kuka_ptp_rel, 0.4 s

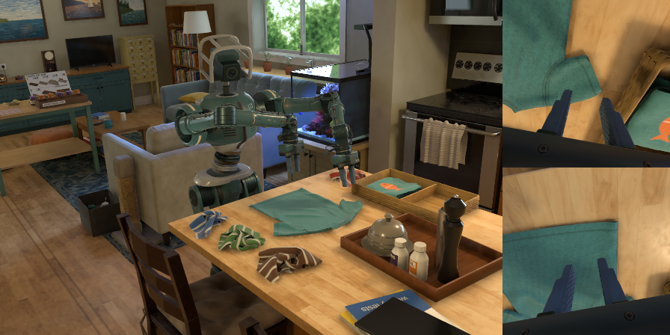R joints 107 1 -104 94 98 -75 86, 401 79 114, 14 1 -99, -9 100 -1, 30. L joints 100 30 -110 74 93 -67 44, 616 187 91, 26 -1 -96, 0 100 -1, 38. Torso joints 459. Base. Camera 1938 -1211 843, -77 54 -33, 58 81 -5

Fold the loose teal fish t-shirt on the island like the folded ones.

R: PTP_REL {A1 -3.32, A2 -5.85, A3 -2.22, A4 -4.22, A5 -2.54, A6 1.93, A7 4.11}
L: PTP_REL {A1 -3.18, A2 -0.92, A3 0.03, A4 -3.83, A5 -0.73, A6 2.13, A7 -2.29}
